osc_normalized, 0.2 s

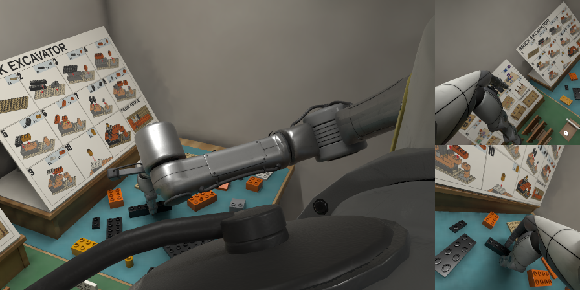R 651 -166 25, 0 0 -100, 84 -54 0, 11, tips 15 31 134, 16 70 136, 7 47 80, -10 44 72. L 607 185 370, 0 0 -100, -100 0 0, 104, tips 9 10 133, 25 -112 135, 6 -113 135, -11 -113 131. Base. Camera 87 282 581, 55 -67 -50, -77 -63 0

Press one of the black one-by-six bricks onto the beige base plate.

[0.000, -0.002, -0.015, 0.000, 0.000, 0.000, 0.91, 0.003, 0.011, 0.000, 0.006, -0.020, 0.001, 0.000, 0.000, 0.000, 0.000, 0.000, 0.000, 0.000, 0.000, 0.000, 0.000, 0.000, 0.000, -1.00, 0.000, 0.000, 0.000, 0.000, 0.000, 0.000, 0.000, 0.000, 0.000, 0.000, 0.000, 0.000, 0.000, 0.000, 0.000]
